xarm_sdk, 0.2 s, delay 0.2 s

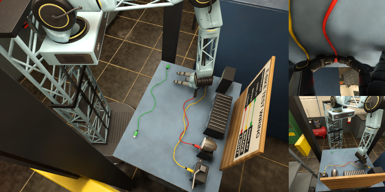R 669 127 6, 6 50 -86, -96 26 9, 6, tips 0 -18 156, 30 128 154, 0 11 159, -30 125 156. Base. Camera 409 -576 1038, -7 50 -86, 100 4 -5
arm.set_servo_cartesian([669.0, 127.0, 6.4, 174.1, 29.9, -108.0])
arm.set_gripper_position(36)
arm.move_thumb(0.0, -18.5, 156.2)
arm.move_index(30.3, 127.9, 153.8)
arm.move_middle(0.0, 11.2, 159.1)
arm.move_ring(-30.3, 124.9, 156.2)
base.move(0.0, 0.0, 0.0)

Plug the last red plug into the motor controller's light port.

arm.set_servo_cartesian([669.1, 127.1, 12.2, 174.0, 29.9, -108.1])
arm.set_gripper_position(0)
arm.move_thumb(0.0, -2.4, 147.2)
arm.move_index(30.3, 125.2, 156.4)
arm.move_middle(0.0, -15.0, 141.8)
arm.move_ring(-30.3, 125.9, 154.9)
